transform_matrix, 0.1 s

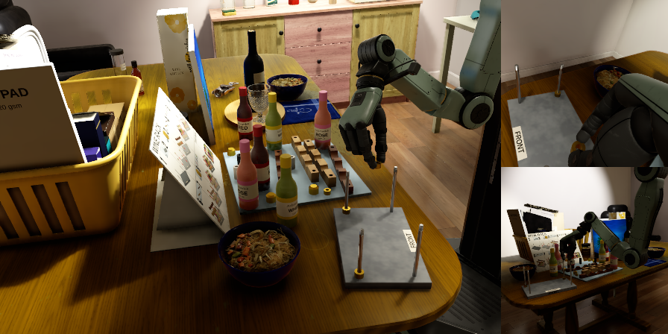R 533 42 167, -8 35 -93, 97 22 0, 5, tips 20 38 149, 21 71 151, 8 53 81, -13 50 72. Base. Camera 1200 747 666, -39 -79 -47, -88 47 -6
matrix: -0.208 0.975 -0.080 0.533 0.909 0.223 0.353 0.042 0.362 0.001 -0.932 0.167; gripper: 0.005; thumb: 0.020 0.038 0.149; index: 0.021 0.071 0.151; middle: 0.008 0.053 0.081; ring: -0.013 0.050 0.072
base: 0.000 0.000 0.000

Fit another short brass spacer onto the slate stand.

matrix: -0.208 0.975 -0.077 0.529 0.909 0.222 0.353 0.042 0.361 0.004 -0.932 0.169; gripper: 0.000; thumb: 0.020 0.044 0.148; index: 0.022 0.065 0.149
base: -0.028 0.000 0.000
